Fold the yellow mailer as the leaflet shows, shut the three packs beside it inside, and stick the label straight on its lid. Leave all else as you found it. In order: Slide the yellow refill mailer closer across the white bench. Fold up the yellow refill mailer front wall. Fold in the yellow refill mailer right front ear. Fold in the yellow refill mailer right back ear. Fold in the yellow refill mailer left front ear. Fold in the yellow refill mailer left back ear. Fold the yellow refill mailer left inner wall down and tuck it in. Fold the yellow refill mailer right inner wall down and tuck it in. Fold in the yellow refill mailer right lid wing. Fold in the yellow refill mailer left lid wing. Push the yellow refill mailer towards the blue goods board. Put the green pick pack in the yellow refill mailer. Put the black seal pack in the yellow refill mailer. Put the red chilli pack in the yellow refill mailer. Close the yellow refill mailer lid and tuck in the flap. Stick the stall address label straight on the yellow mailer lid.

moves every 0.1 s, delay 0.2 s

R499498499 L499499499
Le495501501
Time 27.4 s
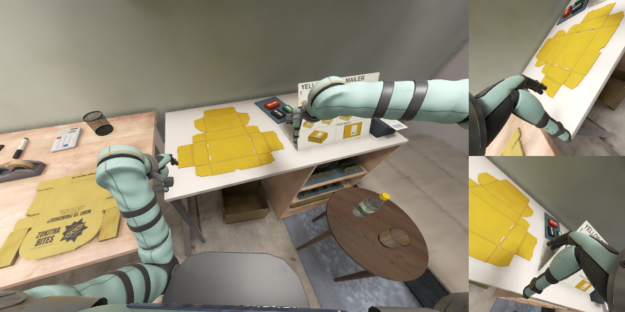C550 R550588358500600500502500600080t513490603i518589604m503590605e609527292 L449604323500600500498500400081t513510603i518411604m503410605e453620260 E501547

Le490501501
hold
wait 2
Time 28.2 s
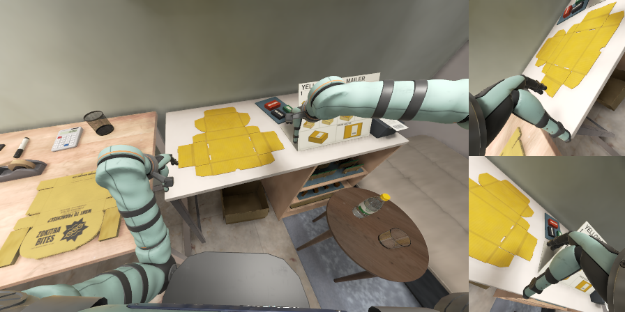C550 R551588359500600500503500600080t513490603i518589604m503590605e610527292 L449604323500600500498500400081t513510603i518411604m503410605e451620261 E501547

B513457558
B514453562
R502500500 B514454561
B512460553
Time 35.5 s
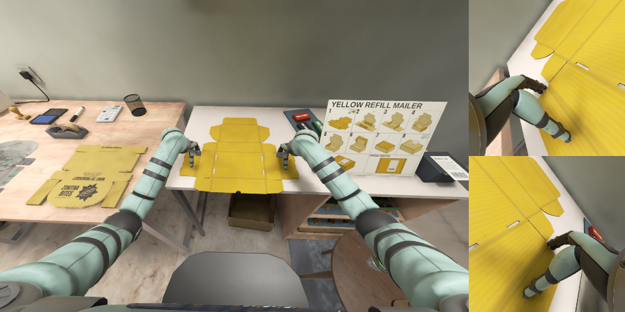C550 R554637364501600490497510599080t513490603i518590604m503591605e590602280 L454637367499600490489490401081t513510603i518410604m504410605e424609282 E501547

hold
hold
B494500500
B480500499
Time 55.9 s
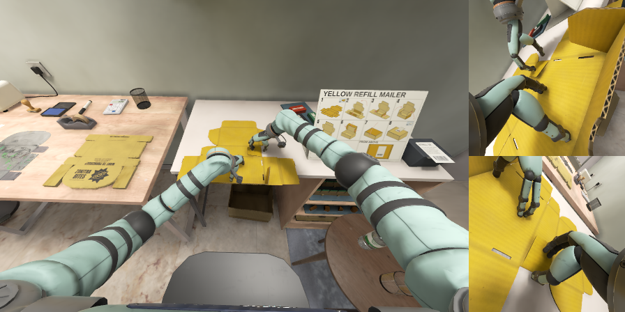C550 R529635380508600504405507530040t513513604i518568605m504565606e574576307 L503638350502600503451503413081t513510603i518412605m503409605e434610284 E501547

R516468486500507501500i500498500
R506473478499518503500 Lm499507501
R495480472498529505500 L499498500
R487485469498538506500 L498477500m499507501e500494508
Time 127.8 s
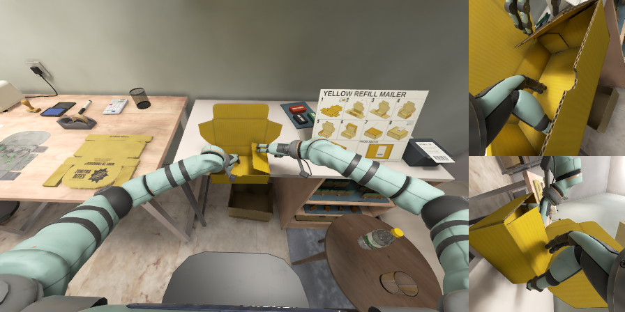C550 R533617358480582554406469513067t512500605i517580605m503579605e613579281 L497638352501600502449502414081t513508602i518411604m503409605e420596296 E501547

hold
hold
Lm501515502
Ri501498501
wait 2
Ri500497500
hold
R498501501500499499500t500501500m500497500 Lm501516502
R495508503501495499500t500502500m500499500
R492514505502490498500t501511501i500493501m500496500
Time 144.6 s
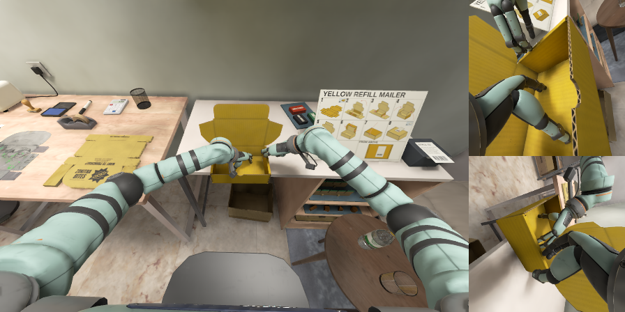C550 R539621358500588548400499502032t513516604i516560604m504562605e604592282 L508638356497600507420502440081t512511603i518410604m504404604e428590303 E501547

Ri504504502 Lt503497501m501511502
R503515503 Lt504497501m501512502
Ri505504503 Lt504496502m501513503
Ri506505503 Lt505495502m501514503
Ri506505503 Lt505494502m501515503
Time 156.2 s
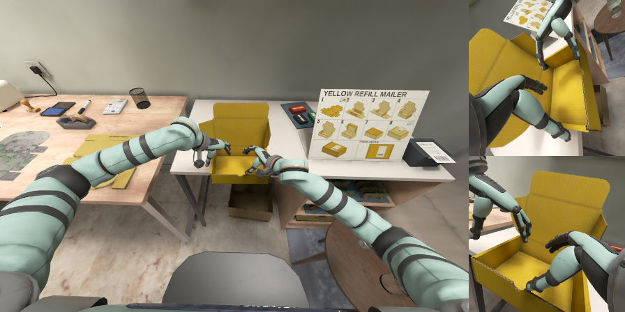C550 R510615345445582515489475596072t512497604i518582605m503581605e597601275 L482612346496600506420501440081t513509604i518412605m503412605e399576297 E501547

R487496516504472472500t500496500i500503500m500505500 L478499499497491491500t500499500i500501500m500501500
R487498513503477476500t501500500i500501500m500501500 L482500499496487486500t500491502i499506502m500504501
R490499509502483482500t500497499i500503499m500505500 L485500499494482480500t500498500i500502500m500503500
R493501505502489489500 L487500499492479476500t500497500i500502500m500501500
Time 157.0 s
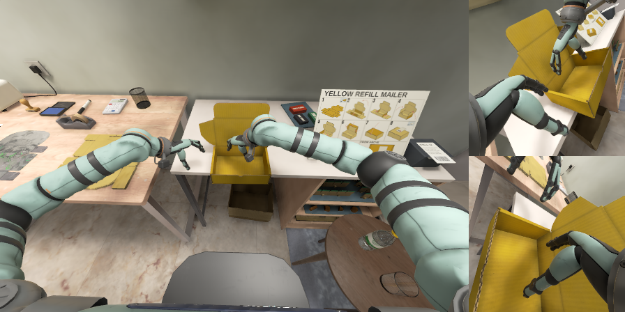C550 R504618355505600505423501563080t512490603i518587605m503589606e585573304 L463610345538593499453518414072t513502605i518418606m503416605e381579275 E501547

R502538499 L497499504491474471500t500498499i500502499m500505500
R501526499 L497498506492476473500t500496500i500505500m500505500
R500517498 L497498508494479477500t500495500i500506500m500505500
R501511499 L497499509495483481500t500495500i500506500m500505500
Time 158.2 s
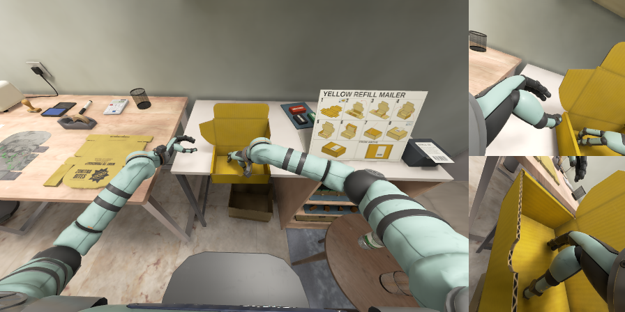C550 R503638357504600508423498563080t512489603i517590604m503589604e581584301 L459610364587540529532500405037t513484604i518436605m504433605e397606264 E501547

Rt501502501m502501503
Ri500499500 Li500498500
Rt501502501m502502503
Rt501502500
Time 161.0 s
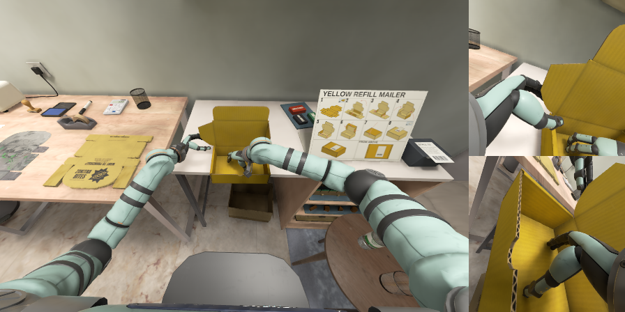C550 R503638357503600508423498564080t513490603i518589604m504590605e581584301 L471611365585541533536500407046t513489605i518432605m504430605e410613266 E501547

L528499488500493500500i500503500m500504500e541515486
L532499495500493500500i500504500e534508496
Rm502499502 L532500503500494500500i501505500e526503506
L530500510500496500500i501507500m500499500e521499512
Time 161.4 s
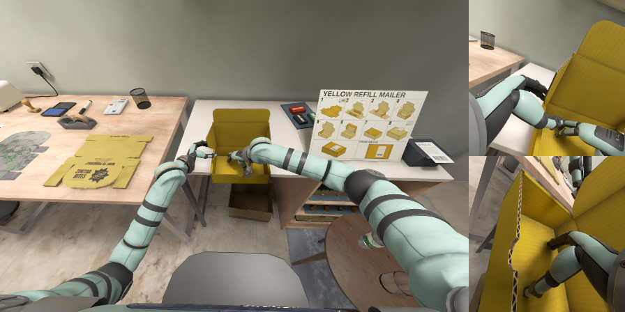C550 R503638357504600508423498563080t513490603i518589604m503590605e582584301 L479611357580541543547500412047t513489605i517428605m504431605e426621256 E501547

L525500516500496500500i501506500e517497518
L519499518500496500500i500504500e512495520
Rm502499502 L510500513e506496513
Le501498505
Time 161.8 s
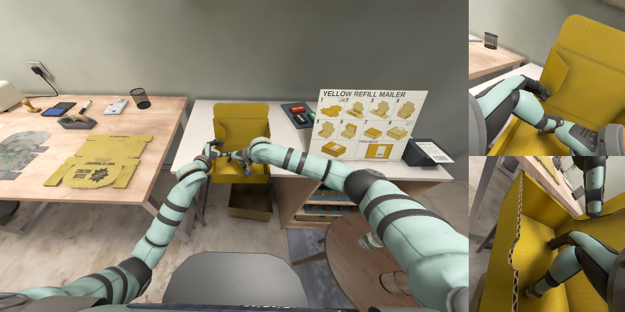C550 R503638357504600508423498564080t513490603i518589604m503590605e581584301 L491611361576541550555501416044t513490605i518434605m504432605e436622260 E501547

Li500498500
Li500497500
Rm502498502 Li500496500
hold
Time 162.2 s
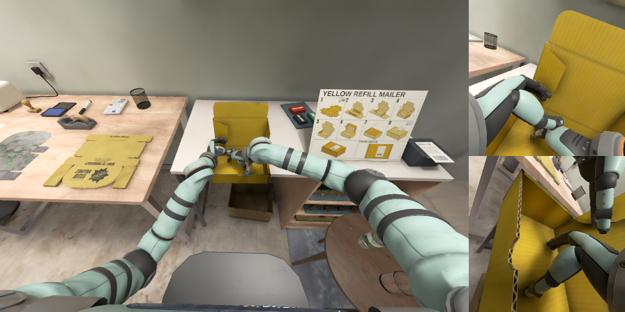C550 R503638357504600508423498564080t513491603i518589604m503590605e581584301 L493611364575541552557501418043t513490605i518436605m504432605e437621263 E501547

Li501495500
Rt501503500
Li500495500
hold
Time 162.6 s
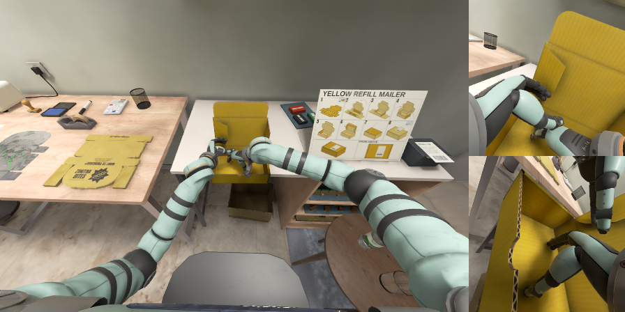C550 R503638357504600508423498564080t513491603i518589604m503590605e581584301 L493611364575541552556501417044t513490605i518434605m504432605e437621263 E501547

Rm502497502 Li500496500
Li500496500
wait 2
Rm502496502
hold
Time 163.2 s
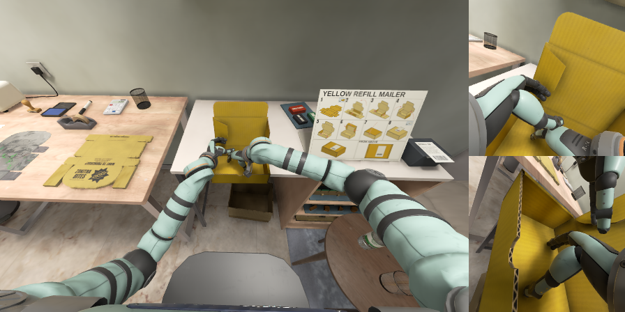C550 R503638357503600508423498563080t513491602i518589604m504591605e581584301 L493611364575541552556501417045t513490605i518432605m504432605e437621263 E501547

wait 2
Li500497501
Rm502495502
L498500498t500503500i500493500m500497500
L497500488499502499500e486501495
L495500479499503499500t500504500i500493500m500496500e474500492
L494500473500502500500i500495500e476501485
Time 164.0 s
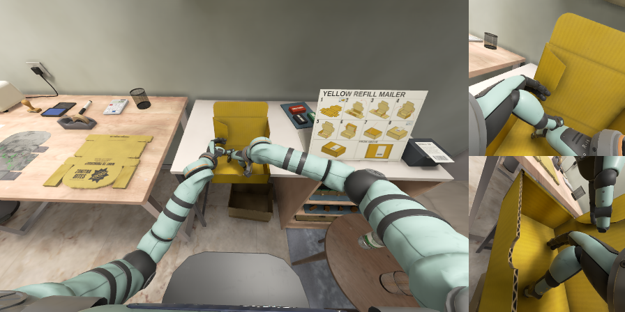C550 R503638357503600508423498563080t513490602i518589604m504590605e581584301 L493611362576541551556501417048t513491605i518429606m504430605e437621263 E501547

L494499469500502500500t500505500i500494499m500495500e485504477
Rt500504501 L495498465i500497499e491506470
R500508499 L496498468500501501500t500505500i500499500m500496500e492504473
R500500499 L499499481500503503500i500501501
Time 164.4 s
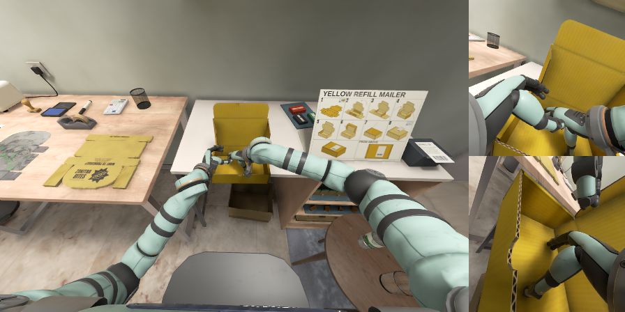C550 R503638357503600508423498563080t513491602i518589604m504590605e581584301 L491611349577541549554500416059t513495605i518422605m503426605e428622256 E501547

R504495500497502499500 L501501494499507508500t500504500i500499501m500496500
R512495500497509500500t499499501m501495502 L503501501499513516500i500499500
R523496500497518501500t499496500 L504501503499519525500t500504500i500497500m500495500
R535497498497528503500m499501499 L505500504499525532500t500503500e464469557
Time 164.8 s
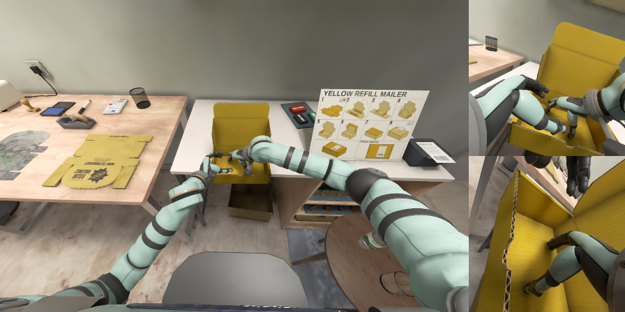C550 R505637356504600505425499566080t513494603i518589604m505587607e582583300 L491611341576548543547504412066t513500605i518420606m503422605e424622249 E501547

R536498498497528504500m499503498 L505500506499529536500t500505500i500496500m500495500e468458566
R521498499499516502500t500499500m499504498 L504500509498531539500m500497500
R506499500 L503500512498531539500t500504499i500496499m500496500
L503500514498529536500m500497500
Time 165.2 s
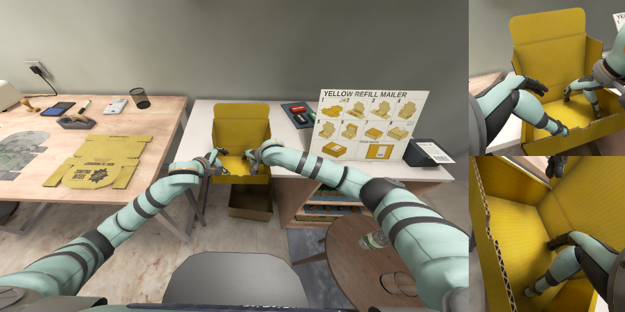C550 R518636356500600500453500588080t513490603i518589604m504588606e590586295 L493614343555582516504517401076t513505605i518417606m503417605e411610272 E501547

L503500513499525531500t500504499i500496499m500495500
R500499498500500500500 L503501511499518523500t500504499i500497499
L503506510499512515500
L501516510500506507500i500499500
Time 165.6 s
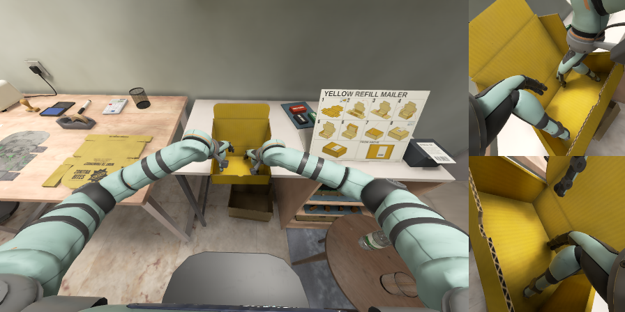C550 R518636356501600500454500589080t513490603i518589604m504590605e591586294 L492615348510599501459505409081t513509604i518412605m503412605e411591295 E501547

L500526510
L500536511
L500539510
L500530507
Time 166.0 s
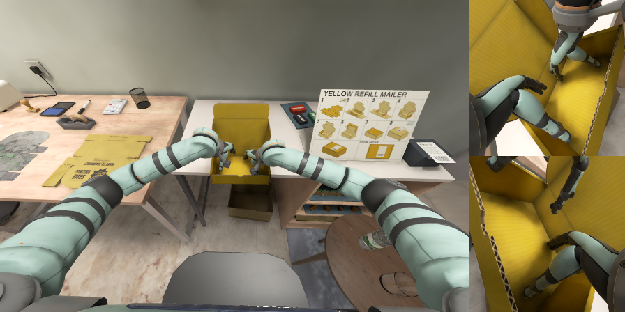C550 R518636356501600500454500589080t513490603i518589604m504590605e591586294 L493624353500600500452500413081t513511603i518410604m503411605e415589299 E501547

R499498502 L499518506
R496498508 L496507509
R493499513 L494501514
R492499518500501500500 L492499519500500500500
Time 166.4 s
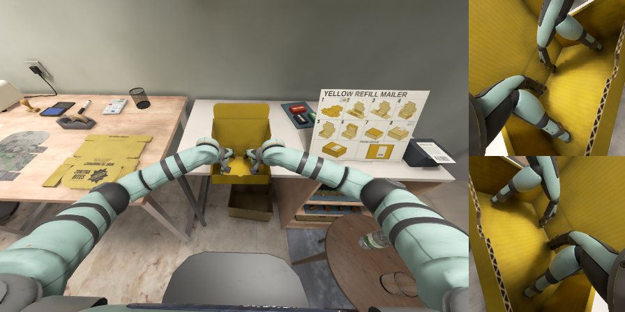C550 R518636357501600500454500589080t513490603i518589604m504590605e590586294 L492636357500600500452500412081t513511603i518411604m503411605e418593296 E501547

R491499520 L491498521
R491499520 L490498521500501500500
R492498520 L491498520
R492498517 L492499518
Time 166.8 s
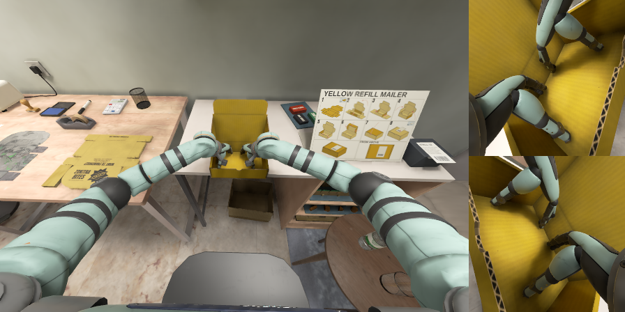C550 R515637365501600500455500589080t513490603i518589604m504589605e584585298 L489636366500600499451500413081t513511603i518411604m503411605e420591298 E501547

R494498512500501500500 L494498513501500500500
R497498506 L497498506
hold
hold
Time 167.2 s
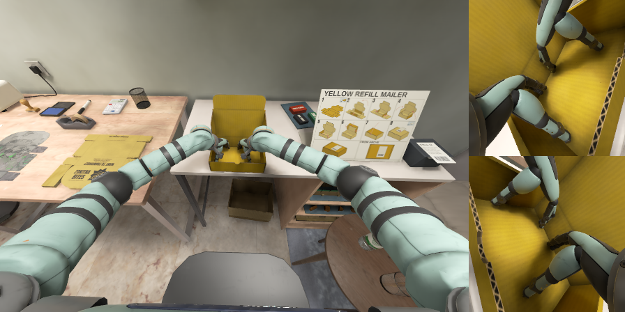C550 R511636372501600499456501590080t513490603i518589604m504589605e577583302 L486636373500600500450500413081t513511603i518411604m503411605e421588301 E501547

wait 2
L500498498
R500498497 L500498496
hold
L500498498
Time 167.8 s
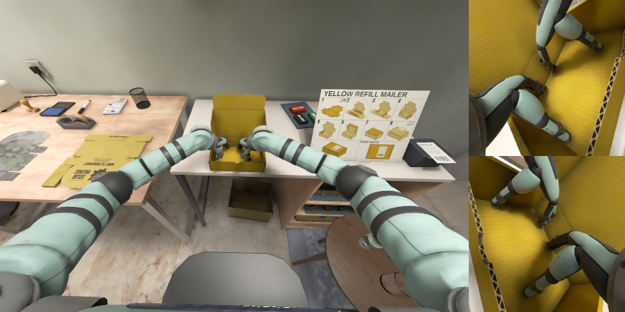C550 R511636372501600500456501590080t513490603i518589604m504590605e576583302 L486636373500600500451500413081t513511603i518411604m503411605e421588301 E501547

hold
hold
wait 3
B501500500
hold
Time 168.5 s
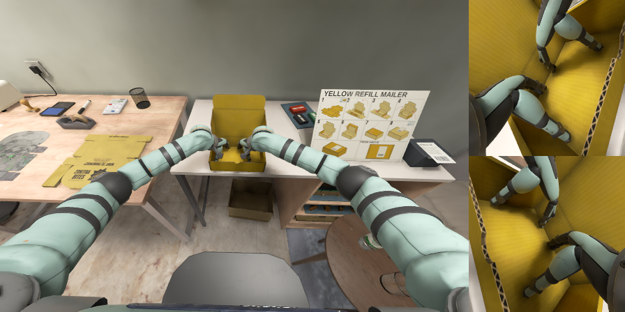C550 R511636372501600500456501590080t513490603i518589604m504590605e577583302 L486636373500600500451500413081t513511603i518411604m503411605e421588301 E501547

B502500500
B503500500
B503500500
B503500500
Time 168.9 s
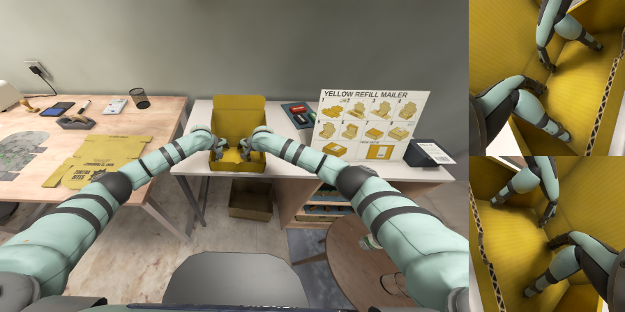C550 R511636372501600500456501590080t513490603i518589604m504590605e577583302 L486636373500600500451500413081t513511603i518411604m503411605e421588301 E501547

B503500500
Rm499500500 B504501500
B504501500
B504500500
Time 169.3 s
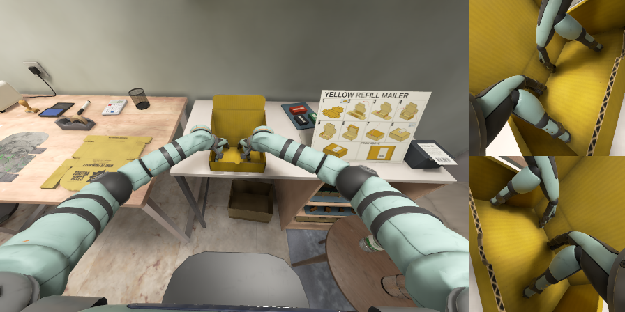C550 R511636372501600500456501590080t513490603i518589604m504589605e577583302 L486636373500600500451500413081t513511603i518411604m503411605e421588301 E501547

B505500500
B505500500
B505500500
Rm500501499 B505500500
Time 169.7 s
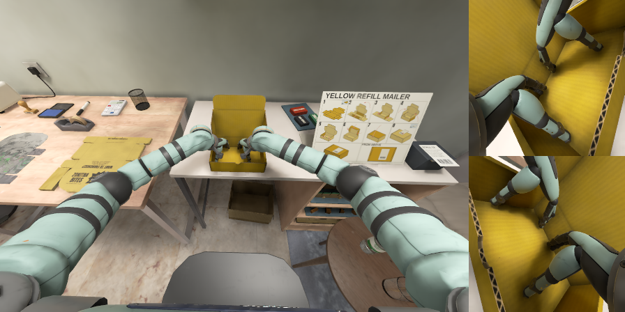C550 R511636372501600500456501590080t513490603i518589604m503589605e577583302 L486636373500600500451500413081t513511603i518411604m503411605e421588301 E501547

B505500500
Rm500502499 B505500500
Rm500502500 B506501500
B506501500
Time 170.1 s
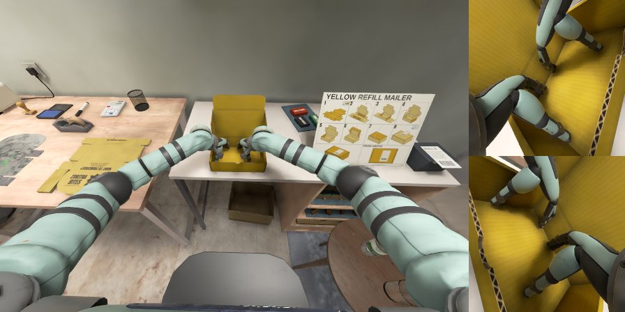C550 R511636372501600500456501590080t513490603i518589604m503589605e577583301 L486636373500600500451500413081t513511603i518411604m503411605e421588301 E501547

B505500500
B505500500
R501498498 B505500500
B505500500
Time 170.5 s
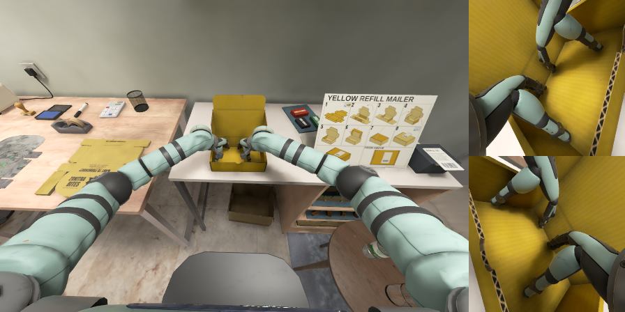C550 R511636372501600500456501590080t513490603i518589604m503590605e577583301 L486636372500600500451500413081t513511603i518411604m503411605e421588300 E501547

B505500500
Rm500499500 B505500500
B504500500
B504501500
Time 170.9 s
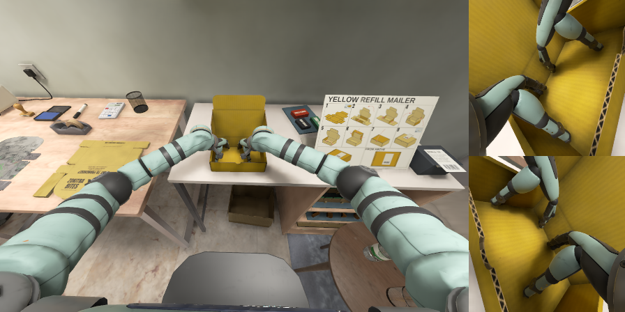C550 R511636372501600500456501590080t513490603i518589604m503590605e577583301 L486636373500600500451500413081t513511603i518411604m503411605e421588301 E501547

B503501500
B503500500
B503500500
B503500500
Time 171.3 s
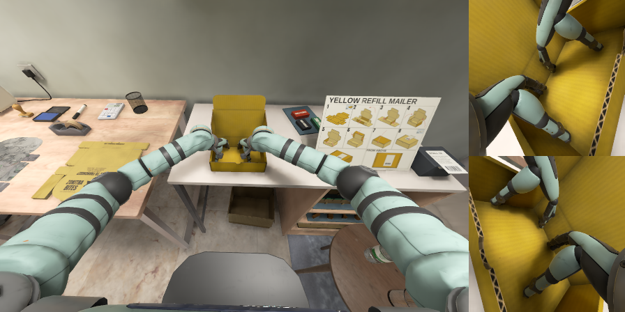C550 R512636372501600500456501590080t513490603i518589604m503589605e577583301 L486636372500600500451500413081t513511603i518411604m503411605e421588300 E501547

hold
B502500500
hold
hold
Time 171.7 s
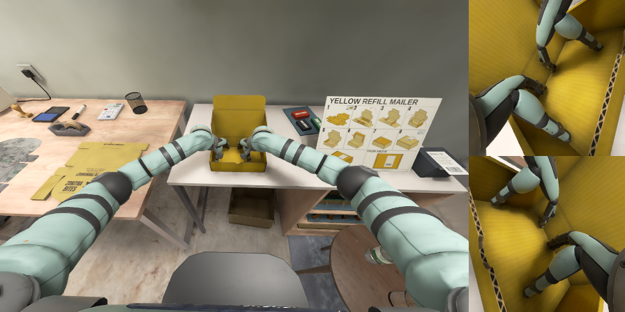C550 R511636372501600500456501590080t513490603i518589604m503589605e577583301 L486636372500600500451500413081t513511603i518411604m503411605e421588300 E501547

hold
B501500500
B502500500
B503500500
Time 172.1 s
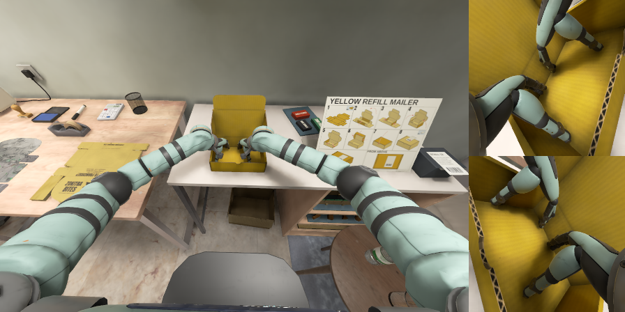C550 R512636372501600500456501590080t513490603i518589604m503589605e577583302 L486636372500600500451500413081t513511603i518411604m503411605e421588301 E501547

B505500500
B507500500
Rm500501500 B508501500
B509501500
